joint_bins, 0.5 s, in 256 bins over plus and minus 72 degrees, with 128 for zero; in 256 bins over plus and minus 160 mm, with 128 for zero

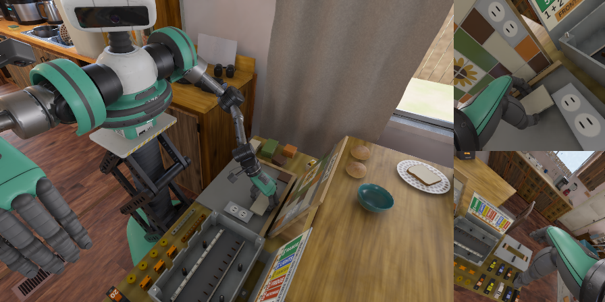R joints -5 94 48 103 93 -91 16, 408 -435 1291, 0 -1 -100, 100 0 0, 96, tips 15 -12 123, 21 106 124, 4 106 125, -13 107 122, -28 104 102. L joints 44 29 -64 94 18 -70 59, 518 71 830, -2 1 -100, -100 2 2, 47, tips 14 -16 124, 23 -78 125, 6 -78 126, -10 -43 56, -22 -42 51. Torso joints 322. Base. Camera 680 -458 1556, -39 64 -66, 85 53 2

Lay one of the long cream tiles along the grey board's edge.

128 128 128 128 128 128 128 255 128 128 128 128 128 128 128 128 128 128 128 128 128 128 128 127 129 128 128 127 129 128 143 128 136 129 128 123 128 128 123 129 128 128 128 128 128 128 128 128 128 128
